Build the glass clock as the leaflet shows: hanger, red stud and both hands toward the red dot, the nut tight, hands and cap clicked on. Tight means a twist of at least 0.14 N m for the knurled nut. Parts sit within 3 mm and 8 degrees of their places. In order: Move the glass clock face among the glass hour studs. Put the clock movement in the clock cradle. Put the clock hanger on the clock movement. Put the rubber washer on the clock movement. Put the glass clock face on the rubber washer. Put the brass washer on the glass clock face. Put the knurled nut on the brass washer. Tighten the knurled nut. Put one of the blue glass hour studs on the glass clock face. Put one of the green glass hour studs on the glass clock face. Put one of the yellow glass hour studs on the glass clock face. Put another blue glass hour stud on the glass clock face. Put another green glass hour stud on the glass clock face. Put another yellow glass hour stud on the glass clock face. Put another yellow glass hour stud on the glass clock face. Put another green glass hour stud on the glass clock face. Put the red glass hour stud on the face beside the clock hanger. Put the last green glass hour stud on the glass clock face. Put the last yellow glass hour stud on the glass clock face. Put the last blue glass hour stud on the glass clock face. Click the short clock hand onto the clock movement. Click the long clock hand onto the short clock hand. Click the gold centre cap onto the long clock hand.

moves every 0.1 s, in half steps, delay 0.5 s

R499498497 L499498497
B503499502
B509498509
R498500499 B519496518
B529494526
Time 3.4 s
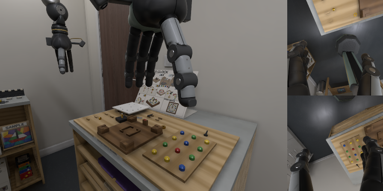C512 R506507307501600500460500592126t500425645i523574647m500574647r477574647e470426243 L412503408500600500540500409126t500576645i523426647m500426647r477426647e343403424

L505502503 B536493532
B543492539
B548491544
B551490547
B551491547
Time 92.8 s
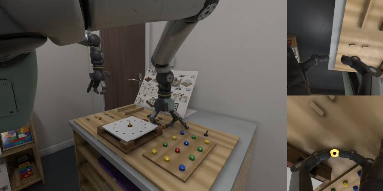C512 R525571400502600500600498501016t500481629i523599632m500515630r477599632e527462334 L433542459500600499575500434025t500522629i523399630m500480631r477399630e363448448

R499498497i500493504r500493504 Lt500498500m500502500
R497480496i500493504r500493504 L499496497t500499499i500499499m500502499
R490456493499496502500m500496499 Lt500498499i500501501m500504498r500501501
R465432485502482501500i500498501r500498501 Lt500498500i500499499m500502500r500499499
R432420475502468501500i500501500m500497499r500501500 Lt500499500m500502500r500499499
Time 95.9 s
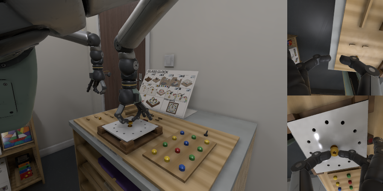C512 R487559386501600500580499559014t500482629i523590638m500514631r477590638e522448332 L433542458500600499575500434018t500519629i523397629m500483630r477398629e363448447

hold
hold
hold
hold
R501498498500524500500
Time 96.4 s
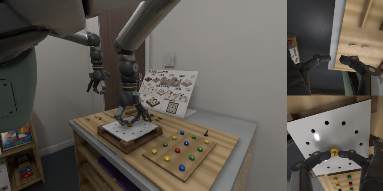C512 R487560386501600500580499559014t500482629i523590638m500514630r477590638e522449333 L433542458500600499575500434018t500519629i523397629m500483630r477398629e363448448

R501498498500550500500
R499498497500580500500
R499498497501602498500
R500500496501610498500t500502500m500496498
R500500496501614498500
R500498496500614500500e505520503
R499500497500612500500
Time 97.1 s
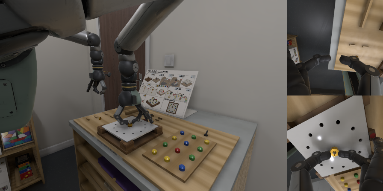C512 R487560386501600500596499528015t500482629i523590638m500514631r477590638e524451333 L433542458500600499575500434018t500519629i523397629m500483630r477398629e363448447

R499500497498614499500
R499498497498612499500e497504505
R499500497498614499500e496496503
R499500497498614499500
R499498497497616501500e505512498
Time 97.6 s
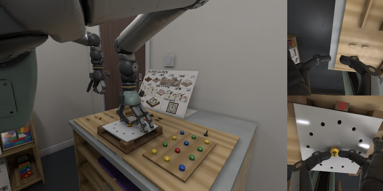C512 R486560386501600499564498424014t500482629i523590638m500514631r477590638e526457332 L433542458500600499575500434018t500519629i523397629m500483630r477398629e363448447

R498500499499612502500e504502496
R498500499499614502500
R498498499499614502500
R498500499497614501500e507512495
R498500499497614501500e504494493
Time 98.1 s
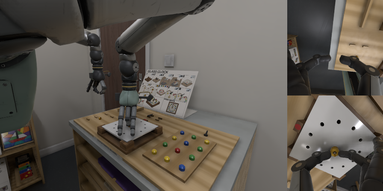C512 R486560386498600497464496407015t500482629i523590638m500514631r477590638e527459332 L433542458500600499575500434018t500519629i523397629m500483630r477398629e363448447

R499500497500612500500
R499500497500612500500
R501500498501612503500e504502493
R501500498501614503500e502492492
R501498498502614501500
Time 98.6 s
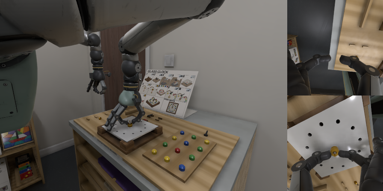C512 R486560386495600499403495476015t500482629i523590638m500514631r477590638e529461330 L433542458500600499575500434018t500519629i523397629m500483630r477398629e363448447

R501498498502612501500e505516498
R501500498502614501500e496492504
R501500498502614501500
R501500498502614501500e495504509
R502500496502606501500e492500512
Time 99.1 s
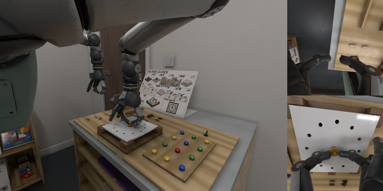C512 R486560386496600505431494572015t500482629i523590638m500514631r477590638e531463328 L432542458500600499575500434018t500519629i523397629m500483630r477398629e362448447

R502500496502566501500
hold
R501500498500504500500
hold
hold
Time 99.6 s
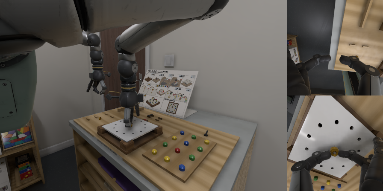C512 R486560386503600507533493594015t500482629i523590638m500514631r477590638e530462329 L433542458500600499575500434018t500519629i523397629m500483630r477398629e363448448

R501500498501498498500t500501499m500497498
R501500498500494500500t500501500m500499500
R501500498500484500500t500499500m500501500
R501500498500470500500e499492497
R501500498500438500500t500499500m500502500
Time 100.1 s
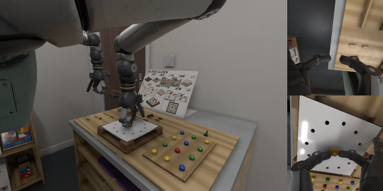C512 R486560386503600507537493592015t500482629i523590638m500514631r477590638e530462330 L432542458500600499575500434018t500519629i523397629m500483630r477398629e363448447

R499498497502410501500t500498500m500502500
R500498496502396501500t500497500m500504500e505488487
R499500497502392501500t500497500m500503500
R496500498502390501500t500499500i500505496m500503500r500506496e498486495
R497500496502392501500i500509494r500509494
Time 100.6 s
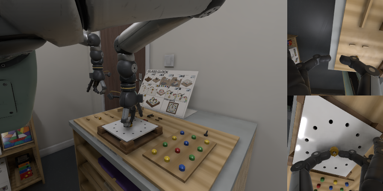C512 R486560386501600507512493599017t500481629i523590638m500515631r477590638e530461329 L433542458500600499575500434018t500519629i523397629m500483630r477398629e363448447

R497498496502392501500i500508494r500509493e492482503
R499498497501394503500t500501500i500507495r500506495
R499498497501392503500r500504496
R499500497502392501500i500503497e479478519
R499500497500392500500
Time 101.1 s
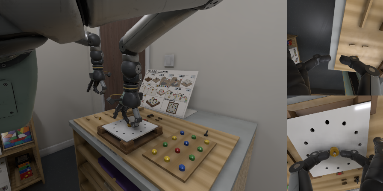C512 R486560386494600506423492563023t500478629i523595635m500519631r477595635e530457327 L433542458500600499575500434018t500519629i523397629m500483630r477398629e363448447

R500500496499394502500i500501499
R499498497499394502500i500504496r500501500e466472528
R499500497500390500500i500504496
R499500497500390500500
R500500496499390502500i500502498e457470528
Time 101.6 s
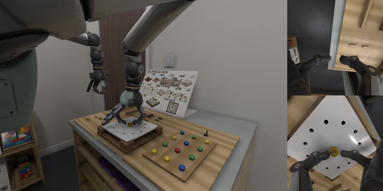C512 R486560386491600497406490467023t500479629i523600631m500519631r477602629e525451331 L433542458500600499575500434018t500519629i523397629m500483630r477398629e363448448

R499498497499394502500
R501498498500392500500
R502500496500392500500
R500500496500392500500e454470515
R499498497501392498500e466478510
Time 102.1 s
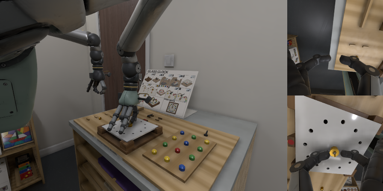C512 R486561386497599489478489403023t500479629i523599632m500519631r477603629e515444338 L432542458500600499575500434018t500519629i523397629m500483630r477398629e363448448

R501498498501392498500e484490505
R502500496501394498500
R502500496501390498500e497494496
R500500496499390497500
R499498497501392498500e521504486
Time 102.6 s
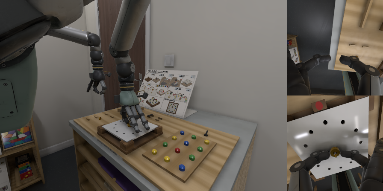C512 R486561386510599492577487438023t500479629i523599632m500519631r477603629e504436342 L432542458500600499575500434018t500519629i523397629m500483630r477398629e363448447

R499498497501394498500
R500500496500402500500
R501500498500438500500
hold
R499498497500496500500
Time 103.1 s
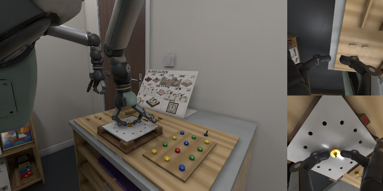C512 R487561386514599504596485524023t500479629i523599632m500519631r477603629e504434340 L432542458500600499575500434018t500519629i523397629m500483630r477398629e363448448

R499498497
hold
Rt500502500m500498500
R499498497500504500500t500505500m500495500
R499498497500506500500m500495500
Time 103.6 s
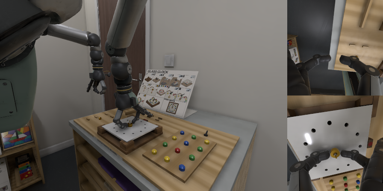C512 R487561386511599509574485566023t500479629i523599632m500519631r477603629e506432337 L433542458500600499575500434018t500519629i523397629m500483630r477398629e363448448

R499498497500508500500t500504500m500499500
R499500497500508500500t500500499m500497498
R499500497500514500500t500501498i500501499m500494497r500498502
R501498498500526500500t500503497i500498502m500491495r500494505
R502498496500560500500i500495504r500492506
R500500496501594498500t500504498i500494504m500492497r500493505
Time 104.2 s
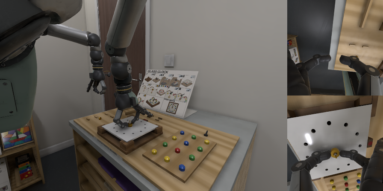C512 R487561386512599509576485563017t500482629i523599632m500517631r477603629e506432337 L433542458500600499575500434018t500519629i523397629m500483630r477398629e363448448

R499500497501608498500t500505498i500494504r500494505
R499500497500610500500i500494504m500493498r500493504
R499500497502612501500i500493504r500493504
R499500497502614501500i500493504r500496503e520530505
R500500496500612500500
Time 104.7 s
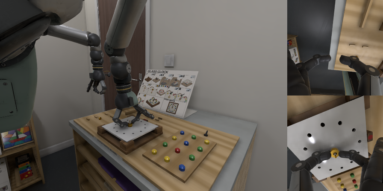C512 R487561386515599503596485523015t500482628i523594637m500515629r477595635e506435340 L433542458500600499575500434018t500519629i523397629m500483630r477398629e363448448

R497500496500612500500i500495503
R497500496500614500500
R497500496499612502500
R497500496500610500500e536534482
R497500496500612500500
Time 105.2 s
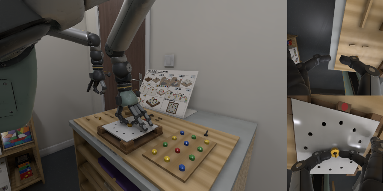C512 R487561386510599490568486428015t500483629i523584642m500515630r477587642e510443342 L433542458500600499575500434018t500519629i523397629m500483630r477398629e363448448

R497500496500612500500
R499500497502612501500
R499500497502612501500e539534463
R499500497500614500500
R499500497500614500500
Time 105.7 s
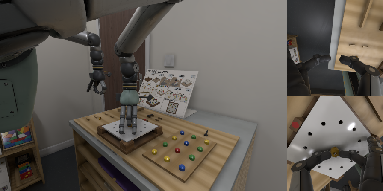C512 R486561386498599486481486403015t500483629i523581644m500515630r477589640e521453337 L433542458500600499575500434018t500519629i523397629m500483630r477398629e363448447

R499500497500612500500
R501502498500614500500e524528470
R501500498500612500500
R501500498500614500500
R501500498500614500500e505514494
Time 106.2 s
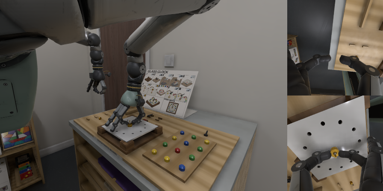C512 R486561386486599497403486478015t500482629i523581644m500515630r477589640e531462328 L433542458500600499575500434018t500519629i523397629m500483630r477398629e362448447

R501500498500614500500
R501500498500612500500
R503500499500610500500
R503500499500602500500e486482524
R501500498500566500500e483470520
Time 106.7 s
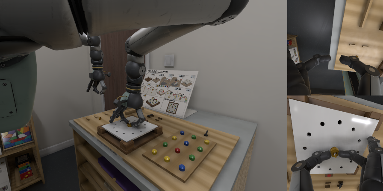C512 R486561386490599510427486567015t500482629i523581644m500515630r477589640e535468322 L432542458500600499575500434018t500519629i523397629m500483630r477398629e363448447

R501500498501526498500
hold
hold
R504500497500496500500t500504497m500495498
R504500497500492500500t500502499m500498499
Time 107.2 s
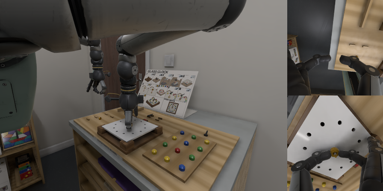C512 R486561386503599514515485598015t500482629i523581644m500515630r477589640e533466327 L433542458500600499575500434018t500519629i523397629m500483630r477398629e363448447

R503500499500484500500t500499500m500501500
R501500498500470500500
R501500498499436502500t500499500m500502500
R502500496499404502500t500499500e508494479
R499500497500390500500t500497500m500503500
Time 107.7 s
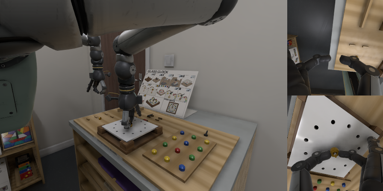C512 R486561386504599515518485597015t500482629i523581644m500515630r477589640e533466326 L433542458500600499575500434018t500519629i523397629m500483630r477398629e363448447

R496500498500386500500
R497500496500386500500t500499500i500504498m500502500r500503498e498488499
R499498497502386501500i500512493r500506495
R498498499500384500500i500516490r500509493e482476522
R499498497500388500500i500514490m500501501r500507495
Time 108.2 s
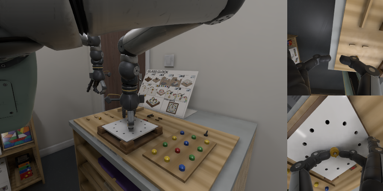C512 R486561386495599514464486592019t500480629i523581644m500517630r477589640e535465323 L433542458500600499575500434018t500519629i523397629m500483630r477398629e363448448

R499498497500388500500i500510492r500507495e471472535
R499500497500386500500i500507494
R498498499500384500500r500504496
R499498497500386500500e457464541
R499498497502386501500r500504497
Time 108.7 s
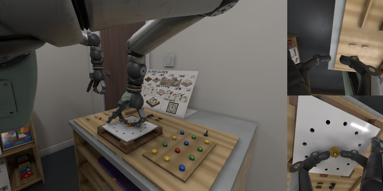C512 R486561386486599502402486513022t500479629i523593637m500519630r477593637e531460326 L433542458500600499575500434018t500519629i523397629m500483630r477398629e363448447

R499498497502388501500r500503498
R500500496500386500500e452466534
R500500496501386498500r500504496
R499498497501384498500r500504496
R499498497500388500500e456464516
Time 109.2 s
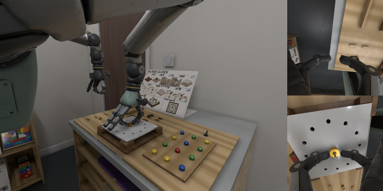C512 R486561386491599489441486421023t500479629i523602630m500519631r477596635e521451336 L433542459500600499575500434018t500519629i523397629m500483630r477398629e363448447

R501500498502388501500
R500500496502390501500
R500498496500386500500e469468500
R499498497500386500500
R501498498500386500500e504488488
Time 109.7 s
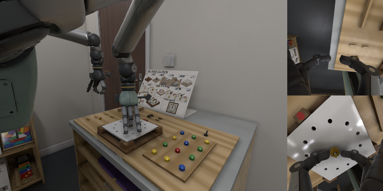C512 R486561386507599487542485410023t500479629i523602630m500519631r477601630e509441342 L432542458500600499575500434018t500519629i523397629m500483630r477398629e363448447

R501500498502388501500
R502500496502386501500
R500500496500394500500
R497498496500436500500
R499498497500476500500
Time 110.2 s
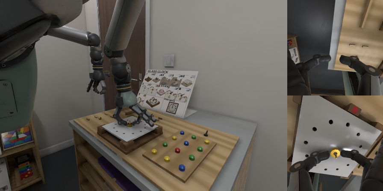C512 R486561386515599498599485492023t500479629i523602630m500519631r477603629e503434341 L432542458500600499575500434018t500519629i523397629m500483630r477398629e363448447

hold
hold
R501498498500504500500t500502500m500498500
R499496497500506500500t500505500m500495500
R499496497500506500500m500495500
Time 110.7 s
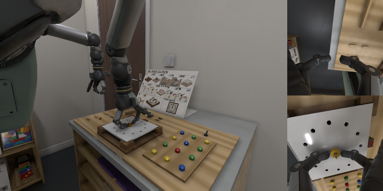C512 R486561386511599510573485567023t500479629i523602630m500519631r477603629e504431338 L433542458500600499575500434018t500519629i523397629m500483630r477398629e363448448

R499498497502508501500t500504500m500495500
R499500497502514501500t500499500m500498499
R500500496500526500500t500501499i500498501m500495497r500498502
R500500496500560500500t500503497i500495504m500492495r500495504
R499500497500594500500t500504497i500494505m500492495r500494505
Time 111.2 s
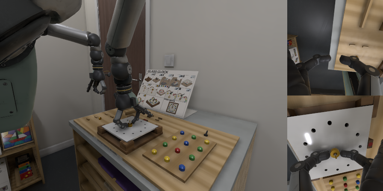C512 R487561386512599509575485565017t500482629i523602630m500517631r477603629e504431338 L433542458500600499575500434018t500519629i523397629m500483630r477398629e363448448

R499500497500610500500t500504498i500494505m500492497r500494505e501524521
R499498497500614500500i500494505r500494505
R499498497500616500500i500493505r500493505
R499498497500614500500i500493504m500493497r500493504
R499500497500614500500t500503498i500496503m500495498r500493504
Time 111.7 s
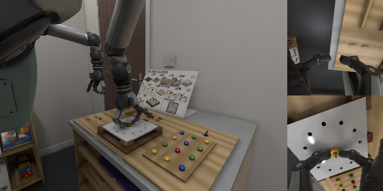C512 R487561386514599504595485526015t500482628i523598633m500515630r477599632e505434340 L433542458500600499575500434018t500519629i523397629m500483630r477398629e363448448

R499500497500612500500i500497502r500495503e527532500
R499500497500612500500
R499500497500612500500i500501499r500501500
R499500497500612500500
R499500497500612500500i500501499
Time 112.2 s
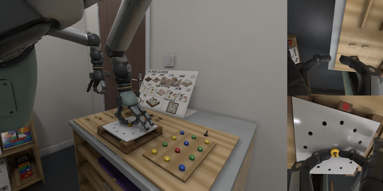C512 R487561386511599491576486437015t500482629i523589639m500515630r477589639e510442342 L433542458500600499575500434018t500519629i523397629m500483630r477398629e363448447

R499500497500612500500e539534472
R499500497500612500500
R499498497500612500500
R499500497500612500500
R499500497500614500500e533532465
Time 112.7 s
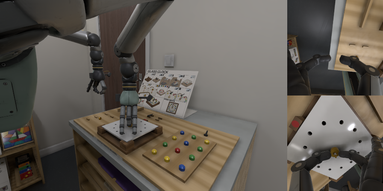C512 R486561386496599487472486405015t500482629i523589639m500515630r477588640e520452338 L433542458500600499575500434018t500519629i523397629m500483630r477398629e363448448

R499500497500614500500
R500500496500614500500t500504498i500498501r500498501
R502500496500614500500i500496502m500495498r500497501e520526474
R502500496500614500500t500506497i500495503m500494498r500496502
R502498496500614500500i500494503m500493498r500495503
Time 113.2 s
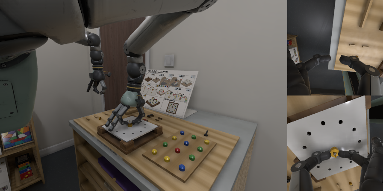C512 R486561386486599496407486467015t500482629i523588640m500515630r477588640e530461328 L433542458500600499575500434018t500519629i523397629m500483630r477398629e362448447

R501500498500612500500i500495503r500495503e501510503
R501500498500614500500i500496502m500492497r500495503
R501500498500614500500
R501500498500606500500i500497501
R501500498500564500500
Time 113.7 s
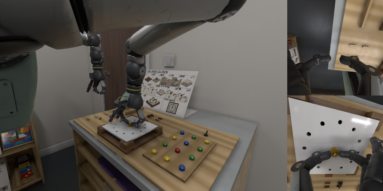C512 R486561386490599510425486565015t500482629i523584642m500515630r477585642e535467322 L432542458500600499575500434018t500519629i523397629m500483630r477398629e362448447

R501500498500526500500
hold
hold
R501500498500496500500t500504498m500494498e497488501
R501500498500492500500t500501499m500498499e496478500
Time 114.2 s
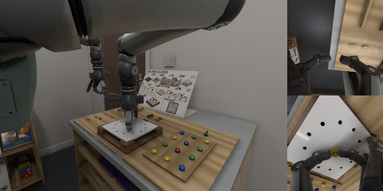C512 R486561386503599514516485598015t500482629i523578645m500515631r477579645e534469326 L432542458500600499575500434018t500519629i523397629m500483630r477398629e363448447

R501500498500484500500t500499500m500501500e497476496
R501500498500470500500
R501500498500436500500t500499500m500502500e505490485
R499500497500404500500t500499500
R499498497499392502500t500497500m500503500
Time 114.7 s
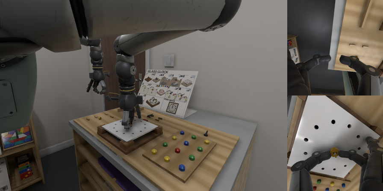C512 R486561386503599514518485597015t500482629i523578645m500514631r477579645e533467327 L433542458500600499575500434018t500519629i523397629m500483630r477398629e363448448

R499498497499390502500t500497500m500503500e502490492
R499498497500386500500t500498500i500503499r500503499
R498498499502386501500t500500501i500513493r500513493
R498500499502388501500t500501500i500514492r500513492
R499500497500386500500i500514492r500510493
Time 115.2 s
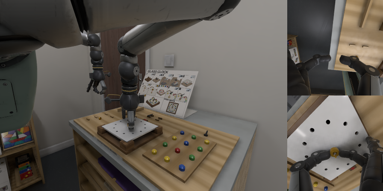C512 R486561386496599513463486592019t500480629i523578645m500517630r477579645e534464323 L433542458500600499575500434018t500519629i523397629m500483630r477398629e363448448

R499498497500386500500i500512492r500511492
R499498497500386500500i500510492r500512490e468470537
R499498497500386500500
R497498496500386500500r500507494
R497500496502386501500i500502498e456466538
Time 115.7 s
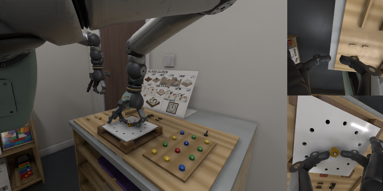C512 R486561386486599501401486502023t500479629i523592637m500519630r477590639e531460326 L433542458500600499575500434018t500519629i523397629m500483630r477398629e363448448

R499500497502386501500r500503497
R502498496501390498500i500505496r500502498
R500498496501388498500r500502498e453464526
R499500497502388501500i500506494r500504496
R499500497502388501500i500503497
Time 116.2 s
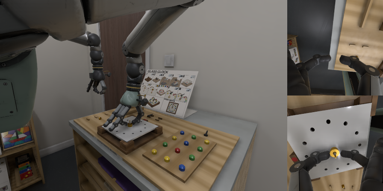C512 R486561386491599488441485420023t500479629i523598633m500519630r477599632e521451336 L433542458500600499575500434018t500519629i523397629m500483630r477398629e363448448

R501498498500386500500i500503497e458464512
R502498496500388500500r500502498
R499498497500388500500
R499500497502386501500
R500500496502388501500
